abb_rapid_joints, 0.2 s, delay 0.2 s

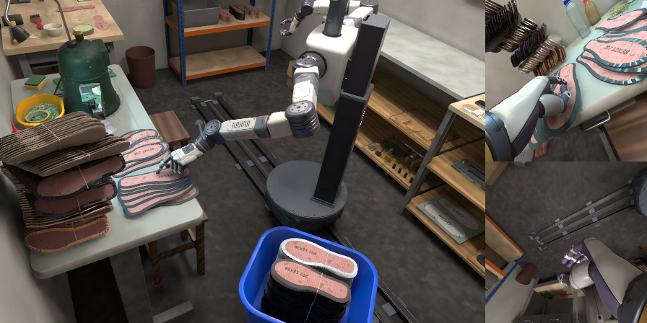R joints 63 106 -67 116 -102 53 31, 467 -562 884, 93 -21 -31, -31 7 -95, 20, tips 15 29 124, 21 65 125, 4 64 125, -12 65 121, -27 68 109. L joints 81 111 -106 106 -158 44 -90, 356 717 759, 17 25 -95, -54 -78 -31, 0, tips 33 -78 95, 29 -110 121, 6 -40 64, -10 -38 59, -22 -38 54. Torso joints 536. Base. Camera -276 1535 1706, 31 -69 -65, -89 -45 6
T_ROB_R: MoveAbsJ [62.6,106.1,-67.0,116.1,-101.9,52.6,30.8], vmax, fine, tool0;
T_ROB_R: g_MoveTo 20.3;
T_ROB_R: Set_thumb [15.0,29.1,124.0];
T_ROB_R: Set_index [20.6,64.6,125.3];
T_ROB_R: Set_middle [4.4,64.3,124.7];
T_ROB_R: Set_ring [-12.4,65.4,121.3];
T_ROB_R: Set_little [-27.4,67.5,109.2];
T_ROB_L: MoveAbsJ [81.5,111.2,-106.5,105.7,-157.6,44.4,-90.0], vmax, fine, tool0;
T_ROB_L: g_MoveTo 0.0;
T_ROB_L: Set_thumb [33.0,-77.8,94.6];
T_ROB_L: Set_index [29.1,-110.4,121.1];
T_ROB_L: Set_middle [5.5,-40.3,63.9];
T_ROB_L: Set_ring [-9.6,-37.6,58.6];
T_ROB_L: Set_little [-21.9,-37.6,54.3];
Set_torso [535.8];
Set_base [0.0,0.0,0.0];

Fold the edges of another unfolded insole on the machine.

T_ROB_R: g_MoveTo 20.5;
T_ROB_R: Set_thumb [15.0,29.2,124.0];
T_ROB_R: Set_middle [4.4,64.4,124.6];
T_ROB_R: Set_ring [-12.6,65.6,121.4];
T_ROB_R: Set_little [-28.2,66.9,110.0];
T_ROB_L: MoveAbsJ [81.5,111.0,-107.0,105.5,-158.1,44.2,-89.3], vmax, fine, tool0;
T_ROB_L: Set_thumb [32.9,-77.7,94.8];
T_ROB_L: Set_index [29.1,-110.3,121.1];
T_ROB_L: Set_middle [5.5,-40.3,63.6];
T_ROB_L: Set_ring [-9.7,-37.4,58.7];
T_ROB_L: Set_little [-21.7,-37.5,54.5];
Set_base [0.1,-0.1,0.0];
